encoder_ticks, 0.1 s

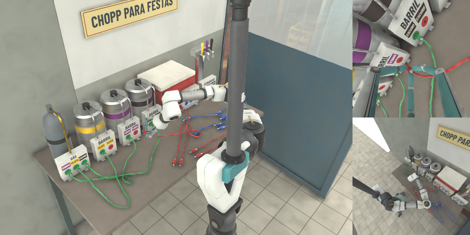R joints 90 46 -81 116 -126 79 65, 626 -99 892, 60 6 -79, -79 -8 -61, 14, tips 0 -19 198, 9 4 198, -10 5 198. Torso joints 268. Base. Camera -387 685 1973, 56 -56 -61, -70 -71 1
3069,2568,1125,3363,612,2950,2790,14,0,-19,198,9,4,198,-10,5,198,268,0,0,2048

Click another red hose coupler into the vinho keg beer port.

3037,2515,1104,3352,496,2964,2883,0,0,-19,198,0,4,195,-2,1,195,268,0,0,2048
